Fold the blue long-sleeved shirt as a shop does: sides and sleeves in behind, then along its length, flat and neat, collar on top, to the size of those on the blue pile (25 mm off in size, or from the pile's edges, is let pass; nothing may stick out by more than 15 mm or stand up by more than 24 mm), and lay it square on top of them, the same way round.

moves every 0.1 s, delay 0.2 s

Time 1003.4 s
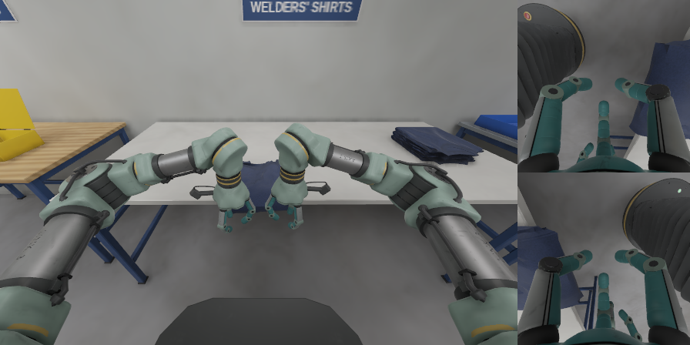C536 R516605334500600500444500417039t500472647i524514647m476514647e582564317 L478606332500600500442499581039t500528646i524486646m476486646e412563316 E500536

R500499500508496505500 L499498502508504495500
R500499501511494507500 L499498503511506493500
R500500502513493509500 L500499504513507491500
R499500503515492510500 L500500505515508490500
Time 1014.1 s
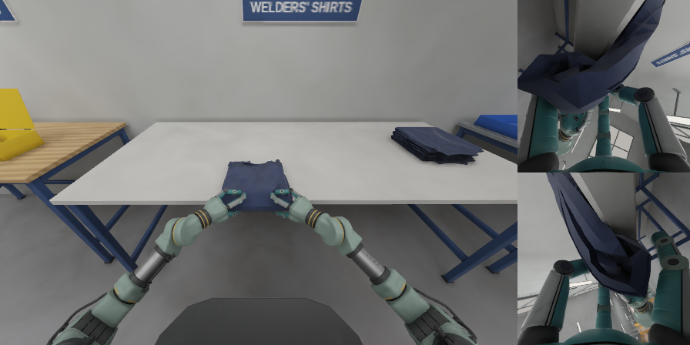C536 R513618371431508572438544435056t500487647i570540647m488507647e594628273 L478618370567508574436457563039t500514647i547472652m488493647e402631269 E500536

hold
hold
Li486508500
hold
hold
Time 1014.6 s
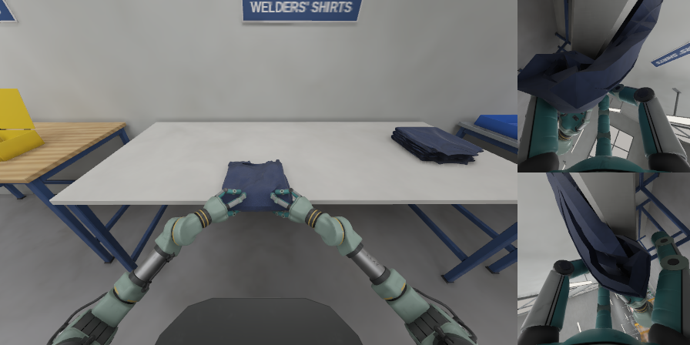C536 R513618371431508572438544435056t500487647i570540647m488507647e594628273 L478618370567508574436457563040t500514647i549471652m488493647e402631270 E500536

hold
Ri500500499
Ri489494504
Ri487493504
Ri487493504
Ri487493503
Ri487492502
Ri487492502
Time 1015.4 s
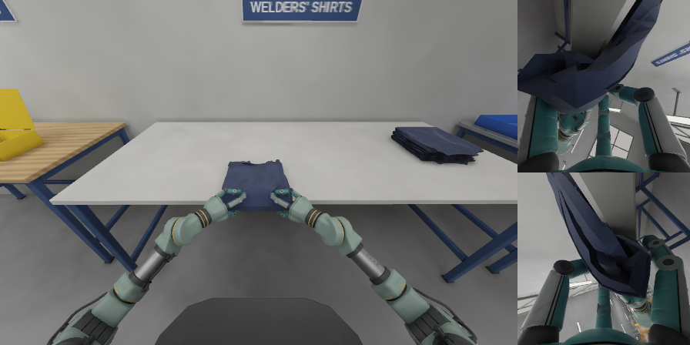C536 R513618371431508572438544435048t500487647i559534650m488507647e594628273 L478618370567508574436457563040t500514647i550471652m488493647e402631270 E500536

Ri487492501
Ri487493500
Ri487493500
Ri488493500
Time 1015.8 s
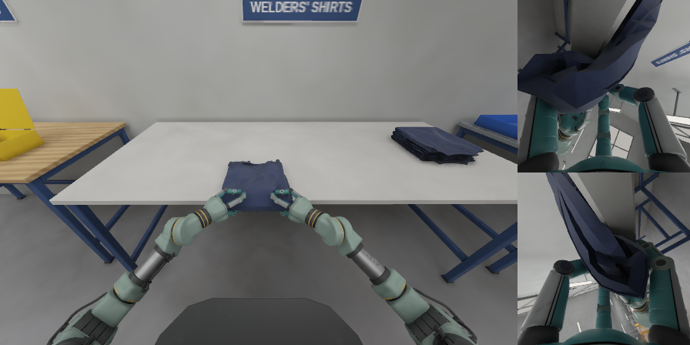C536 R513618371431508572438544435039t500487647i548528653m488507647e594628273 L478618370567508574436457563040t500514647i550471652m488493647e402631270 E500536

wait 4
R499495499
R499494499
hold
hold
hold
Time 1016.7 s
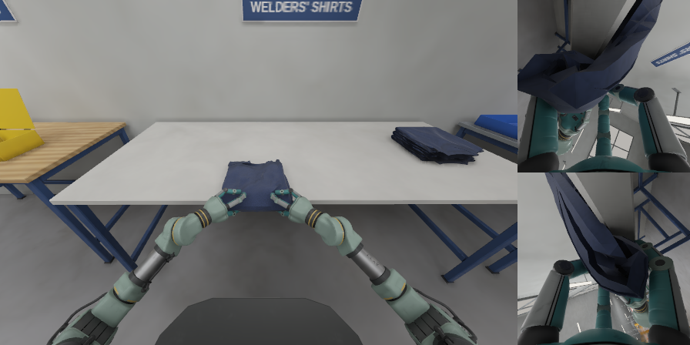C536 R513618370431509572438544435039t500487647i548528653m488507647e594628273 L478618370567508574436457563040t500514647i549471652m488493647e402631269 E500536

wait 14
R500497497 L501497497
R500497495501500501500 L501497495501500500500
R500497494 L501497493
R500497493 L500497492
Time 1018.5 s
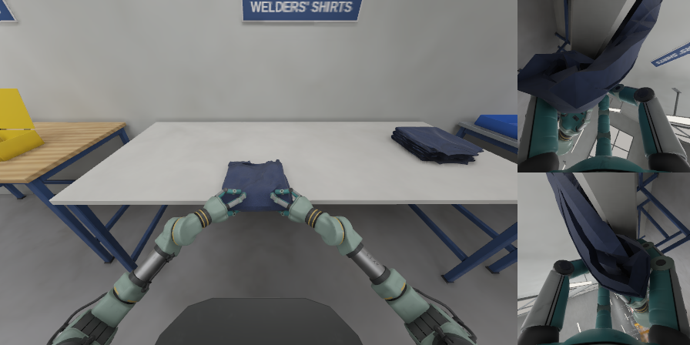C536 R516615370432509573437544436040t500487647i549528653m488507647e597625271 L482615370568508573437457564040t500514647i550471652m488493647e405628270 E500536

R500497494500500501500
L500502497500500500500
hold
hold
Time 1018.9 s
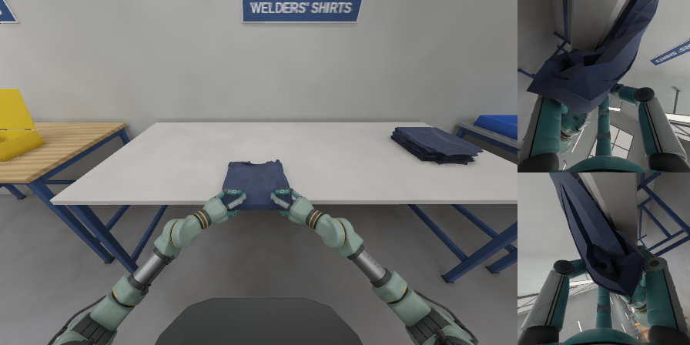C536 R513617369431507572437544435030t500487647i537521653m488507647e594629272 L479617369567507574436456563030t500514647i536479652m488493647e402632269 E500536

hold
R500499498
hold
hold
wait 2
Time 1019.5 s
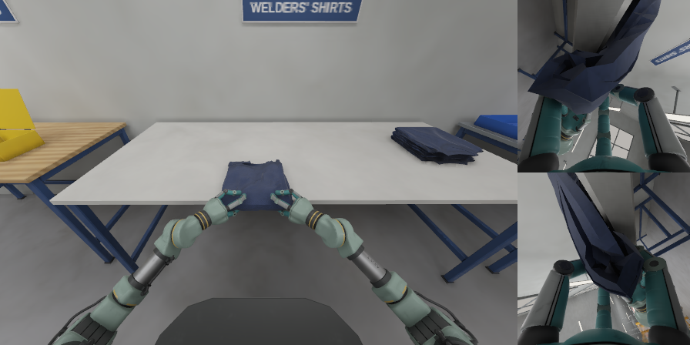C536 R513617369431507572437543435030t500487647i536521653m488507647e594629272 L479617369567507574436456563030t500514647i536479652m488493647e402632268 E500536

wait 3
R500500499 L500500499
R500501499
hold
hold
L500499499
hold
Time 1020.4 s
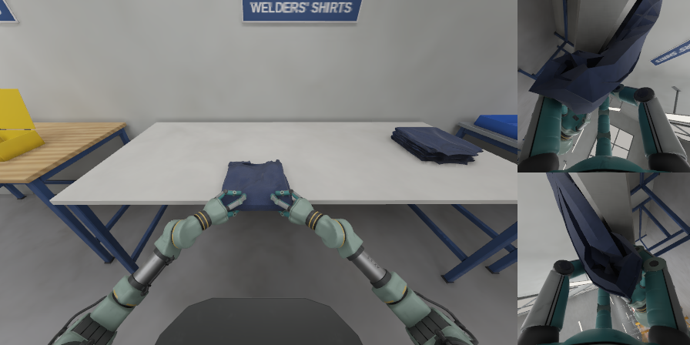C536 R513618369431507572437543435030t500487647i536521653m488507647e594629272 L479618369567507574436456563030t500514647i536479652m488493647e402632268 E500536

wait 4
Li490506498
Li488507498
Li488507498
Li489507498
Li490506497
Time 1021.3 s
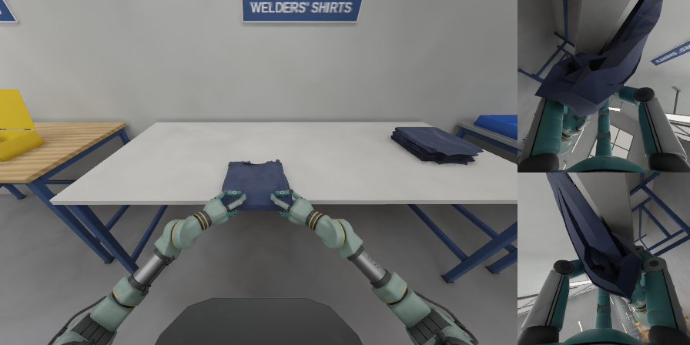C536 R513618369431507572437543435030t500487647i536521653m488507647e594629272 L479618369567507574436456563024t500514647i528484651m488493647e402632268 E500536

Li490506497
Li490506497
hold
Li491506497
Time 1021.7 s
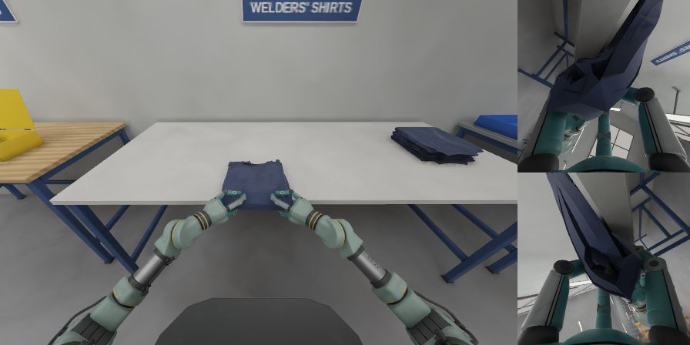C536 R513618369431507572437543435030t500487647i536521653m488507647e594629272 L479618369567507574436456563018t500514647i520488649m488494647e402632268 E500536

Li491506497
Li491506497
Li491506497
Li490506496
hold
Li490506496
Ri489494498
Ri487493498 Li490506496
Ri488493498
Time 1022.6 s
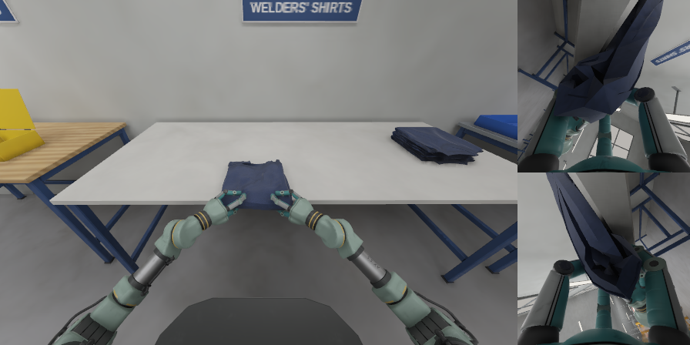C536 R513618369431507572437543435030t500487647i536521653m488507647e594629272 L479618369567507574436456563015t500515647i516491649m486495647e402632268 E500536

Ri488493497 Li489507495
Ri488493497
Ri489493497
Ri489493497
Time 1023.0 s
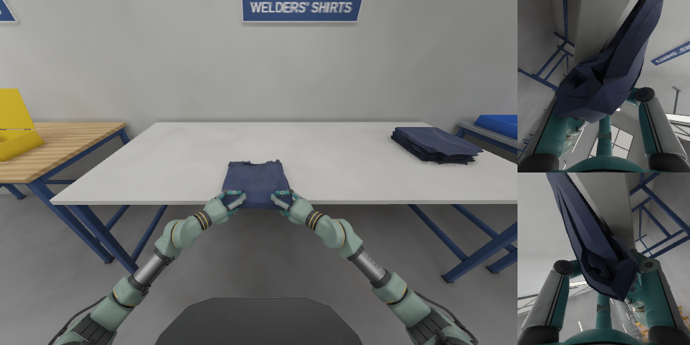C536 R513618369431507572437543435022t500487647i525515651m488507647e594629272 L479618369567507574436456563015t500515647i515491649m486495647e402632268 E500536

Ri489493496
Ri489493496
Ri489493496
hold
Ri489493495
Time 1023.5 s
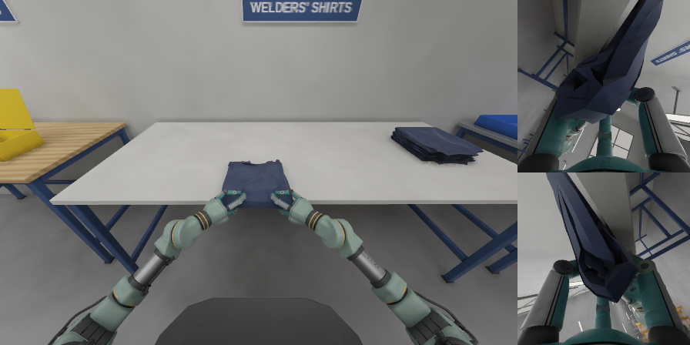C536 R513618369431507572437543435018t500486647i519512650m486505647e594629272 L479618369567507574436456563015t500515647i515491649m486495647e402632268 E500536

hold
hold
Ri489493495
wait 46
Rt500506499i493495496m507499499 Lt500494499i495504497m507500499
hold
Rt500506499 Lt500494499
Rm508499499 Lt500497499i494504497m507501499
Rt500501499i492495496m508498499 Lt500499499m507502499
Lm507502499
Ri492495496m509497498 Lm508503498
Rt500506497i487492494m509497495 Lm509503498
Rt500513493i477487488m518492488 Lm505501498
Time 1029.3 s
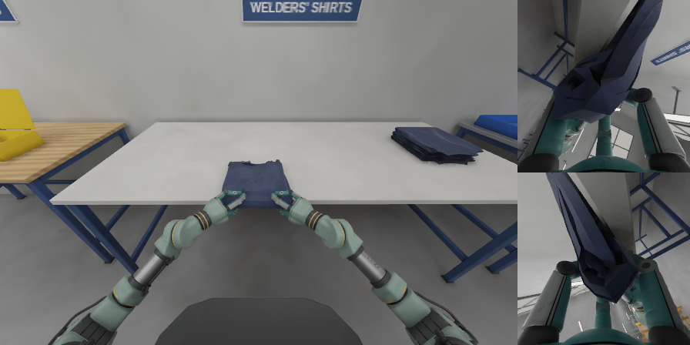C536 R513618369431507572437543435014t500488647i521512650m491503648e594629272 L479618369567507574436456563013t500513647i517489650m490496648e402632268 E500536

Rt500519489i469482481m525488481 Lt500490495i483510491m514506491
Rt500518489i468481479m525489481 Lt500483491i474515484m523511484
Ri469482480 Lt500479488i469518479m527513479
Rt500517490 Lm525510482
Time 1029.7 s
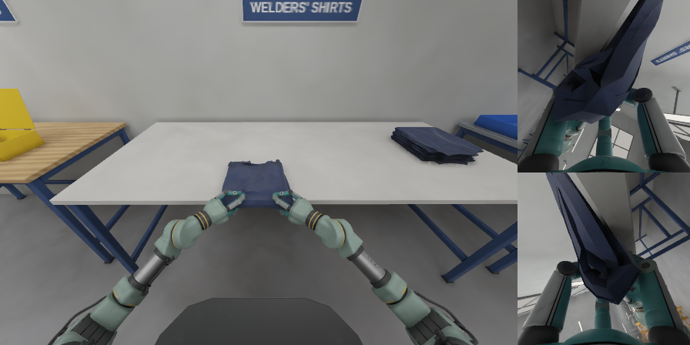C536 R512618369431507572437543435008t500492645i518511649m494499646e594629272 L479618369567507574436456563008t500511646i516490649m493499647e402632268 E500536

Lt500483490
Lm524510482
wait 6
R500497498 L500497499
R500495498499500500500 L500495498499500500500e498497503
R500491498497500500500 L500492498497500500500
R500488499496500500500 L499488498496500500500
R500484498494500500500 L499485498494500500500
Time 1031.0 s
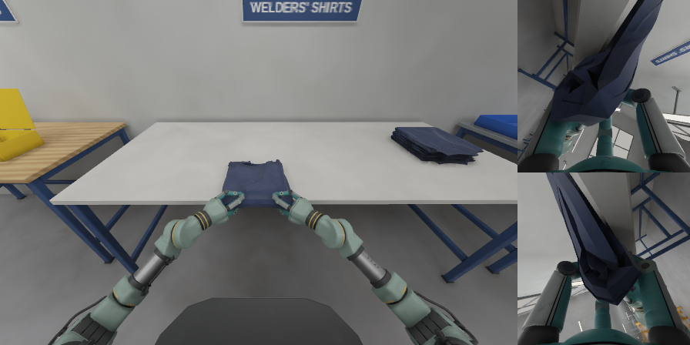C536 R512618369431507572437543435008t500492645i518511649m494500646e594629272 L479618369567507574436456563005t500509646i514490648m494501646e402632268 E500536

R501481498493501500500e501493511 L499482498493500500500
R501479498492501499500e502490513 L499480498492500500500
R501478498492500499500 L499478498492500500500
R501477498491500499500 L499478498491500500500
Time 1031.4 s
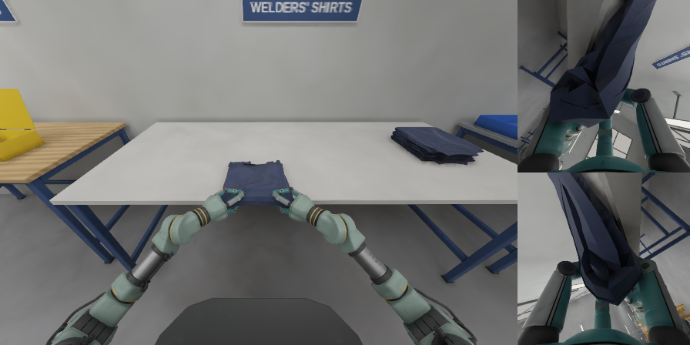C536 R512614369431512571437539433008t500492645i518511649m494500646e594629273 L479614368567512573436460566005t500509646i514490648m494501646e402631270 E500536

R501476498491500500500 L500477498491500500500
R501477498491500500500 L500477498490499500500
R501477498491500500500 L500477498491500500500
R501478498491500500500 L499478498491500500500
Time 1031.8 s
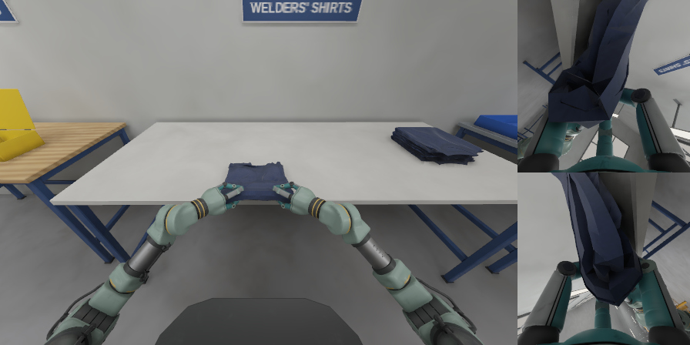C536 R513608369431519570437533429008t500492645i518511649m494500646e595625278 L478608368567519572436467569005t500509646i514490648m494501646e401628275 E500536

R500478498491500500500 L499478498491500500500
R500479497491500500500 L499478498491500500500
R500478498491500500500 L499478498490500500500
R501478498491500500500 L500478498490500500500
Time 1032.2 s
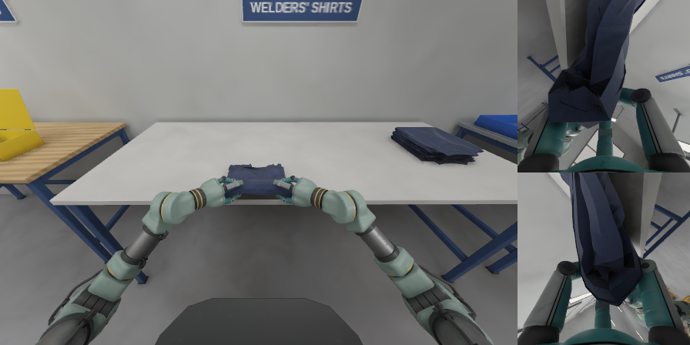C536 R513601368431526568437525426007t500492645i518511649m494500646e595620284 L478601368567526569435474572005t500509646i514490648m494501646e400623281 E500536

R500478498491500500500 L500477498490500500500
R500478498491500500500 L500477498491500500500
R500477497490500500500 L500477497491500500500
R500477497490500500500 L500477497491500500500
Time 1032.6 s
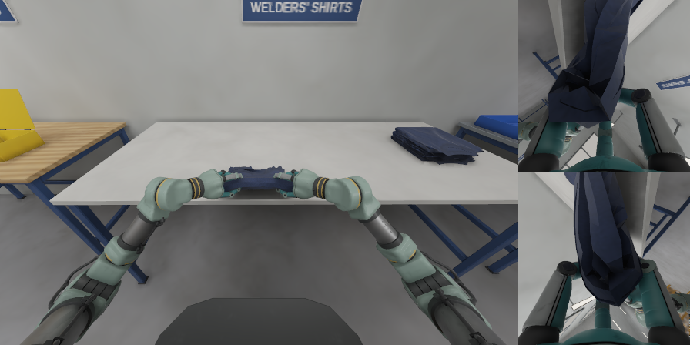C536 R513595368431533565437518424007t500492645i518511649m494500646e596613290 L478595367567533566435483574005t500509646i514490648m494501646e400616287 E500536

R501477497490500500500 L499477497491500500500
R501477498491500499500 L499476498491500500500
R501477498491500500500 L499477498491501500500
R500477498491500500500 L500477498491501500500
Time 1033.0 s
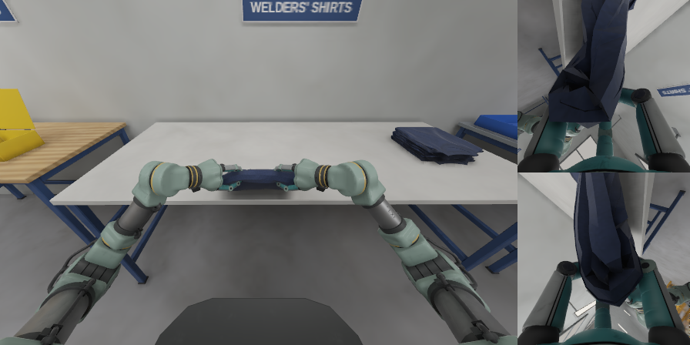C536 R513588367431540561437509423007t500492645i518511649m494500646e596606295 L479588367567540563435491575005t500509646i515490648m494501646e399609293 E500536

R500479497492500500500 L500478498491500500500
R500481497493500500500 L500480498492500500500
R500483498494500500500 L500483497494500500500
R500487498495499500500 L500487497496500500500
